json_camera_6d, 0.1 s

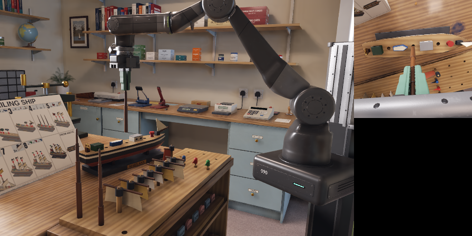R -201 -120 1146, -2 98 18, 64 -13 76, 7. Base. Camera 403, 3 -98 -18
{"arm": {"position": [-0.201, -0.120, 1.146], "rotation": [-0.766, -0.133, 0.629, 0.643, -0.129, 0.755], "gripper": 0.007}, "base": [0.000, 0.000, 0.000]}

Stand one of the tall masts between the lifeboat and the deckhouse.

{"arm": {"position": [-0.202, -0.110, 1.154], "rotation": [-0.760, -0.138, 0.635, 0.649, -0.121, 0.751], "gripper": 0.000}, "base": [0.000, 0.000, 0.000]}
